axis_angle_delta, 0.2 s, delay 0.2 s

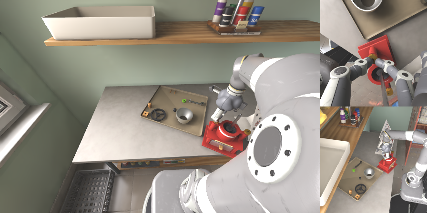R 370 -164 1025, 0 0 -100, 58 -81 0, 5, tips 0 -14 175, 30 113 166, 0 14 177, -30 116 164. Base. Camera 20 153 1503, 68 -3 -73, -4 -100 0

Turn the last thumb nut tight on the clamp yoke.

position: 0.0 0.0 0.2; rotation: -0.01 0.00 1.00 45.3; gripper: 1.4; thumb: 0.0 -0.5 0.1; index: 0.0 1.2 -0.9; middle: 0.0 0.4 0.1; ring: 0.0 0.9 -0.7
base: 0.0 0.0 0.0
